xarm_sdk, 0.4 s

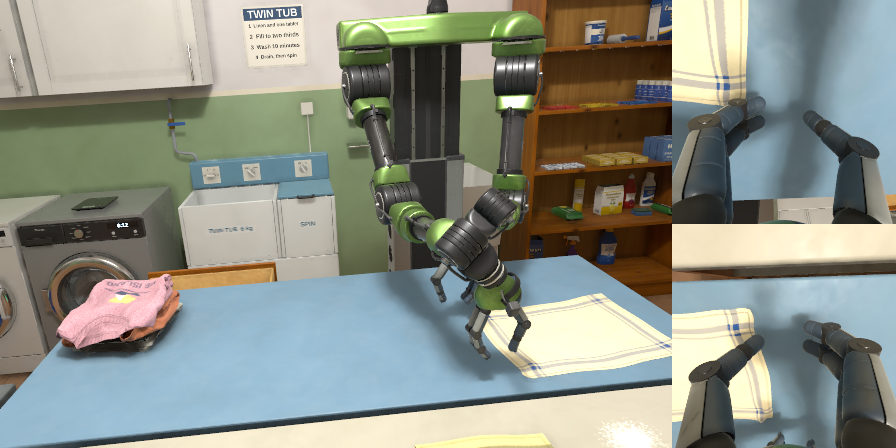R 682 -65 915, 7 3 -100, 5 -100 -2, 42, tips 0 -30 145, 12 29 147, -12 28 146. L 454 -77 915, 0 -10 -99, 6 -99 10, 41, tips 0 30 145, 12 -28 147, -12 -28 147. Base. Camera 1482 -430 1458, -95 7 -31, 9 99 -6
right.set_servo_cartesian([681.6, -64.5, 914.6, -178.6, -4.1, 3.0])
right.set_gripper_position(281)
right.move_thumb(0.0, -30.2, 145.3)
right.move_index(11.5, 29.1, 146.6)
right.move_middle(-11.5, 27.9, 146.4)
left.set_servo_cartesian([453.7, -76.9, 914.9, 174.2, 0.3, 3.3])
left.set_gripper_position(275)
left.move_thumb(0.0, 29.7, 145.1)
left.move_index(11.5, -28.1, 146.6)
left.move_middle(-11.5, -28.2, 146.5)
base.move(0.0, 0.0, 0.0)

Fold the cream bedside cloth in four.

right.set_servo_cartesian([677.6, 0.9, 903.2, -180.0, -3.5, 3.8])
right.set_gripper_position(275)
right.move_thumb(0.0, -29.5, 145.3)
right.move_index(11.5, 28.1, 146.6)
right.move_middle(-11.5, 28.0, 146.3)
left.set_servo_cartesian([450.8, -18.7, 903.2, 179.0, 0.2, 4.5])
left.set_gripper_position(276)
left.move_thumb(0.0, 29.4, 145.1)
left.move_index(11.5, -28.1, 146.2)
left.move_middle(-11.5, -28.2, 146.2)
base.move(0.0, 0.1, 0.0)
